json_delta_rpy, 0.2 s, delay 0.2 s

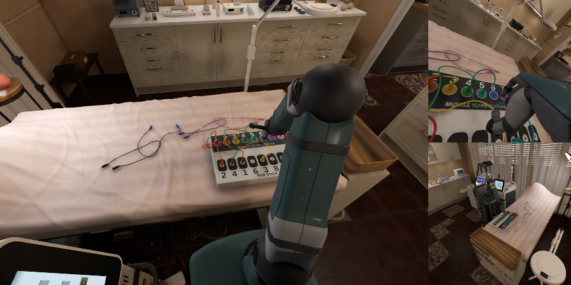R 554 -195 144, 9 12 -99, 82 -58 0, 22, tips 17 21 106, 17 72 108, 6 44 75. Base. Head -12 49. Camera 16 156 798, 64 -14 -75, -21 -98 0

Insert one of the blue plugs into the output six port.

{"arm": {"position": {"x": 28.4, "y": 37.4, "z": 0.3}, "rotation": {"roll": 2.4, "pitch": -1.2, "yaw": 1.3}}}
